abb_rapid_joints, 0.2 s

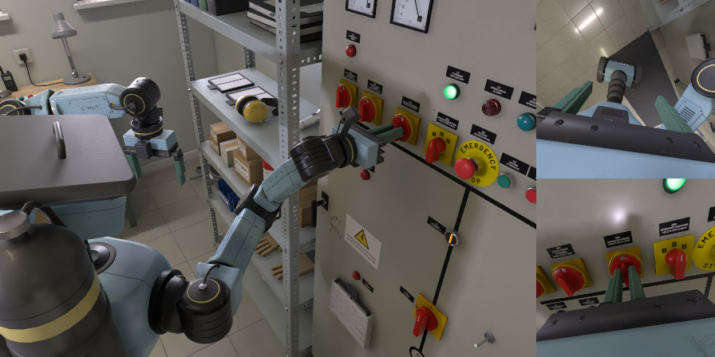R joints 86 -2 34 122 145 88 -44, 382 -548 1405, 71 -71 1, -71 -71 2, 12. L joints 139 11 -91 90 -42 98 -98, 292 -13 1271, 0 0 -100, 0 -100 0, 110. Torso joints 276. Camera -426 -518 1827, 78 25 -57, 27 -96 -4
T_ROB_R: MoveAbsJ [85.6,-1.8,34.3,121.8,145.4,88.2,-43.5], vmax, fine, tool0;
T_ROB_R: g_MoveTo 12.1;
T_ROB_L: MoveAbsJ [139.2,11.5,-91.1,90.3,-41.5,97.5,-98.1], vmax, fine, tool0;
T_ROB_L: g_MoveTo 110.0;
Set_torso [275.6];

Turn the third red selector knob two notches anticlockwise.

T_ROB_R: MoveAbsJ [81.3,5.1,29.0,121.7,149.5,92.4,-60.9], vmax, fine, tool0;
T_ROB_R: g_MoveTo 0.0;
T_ROB_L: MoveAbsJ [139.2,11.6,-91.1,90.4,-41.5,97.5,-98.1], vmax, fine, tool0;
